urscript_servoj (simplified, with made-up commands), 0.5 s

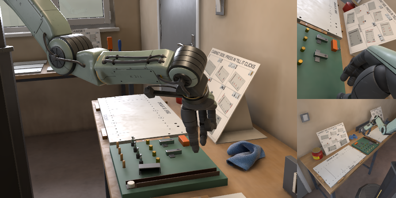R joints -1 37 58 38 -99 -101, 665 132 88, 8 3 -100, -27 96 1, 26, tips 20 35 148, 30 80 150, 8 81 149, -13 48 79. Torso joints 733. Base. Camera 1021 -616 457, -54 79 -28, 83 55 -4
servoj([-0.0201, 0.6505, 1.0080, 0.6564, -1.7295, -1.7645])
rq_move(197)
set_thumb([0.020, 0.035, 0.148])
set_index([0.030, 0.080, 0.150])
set_middle([0.008, 0.081, 0.149])
set_ring([-0.013, 0.048, 0.079])
set_torso([0.733])
set_base([0.000, 0.000, 0.0000])

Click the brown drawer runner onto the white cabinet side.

servoj([0.0302, 0.6935, 0.9139, 0.5893, -1.9204, -2.1414])
rq_move(179)
set_thumb([0.020, 0.029, 0.149])
set_index([0.030, 0.082, 0.150])
set_middle([0.008, 0.083, 0.150])
set_ring([-0.013, 0.048, 0.080])
set_base([0.000, 0.000, -0.0001])
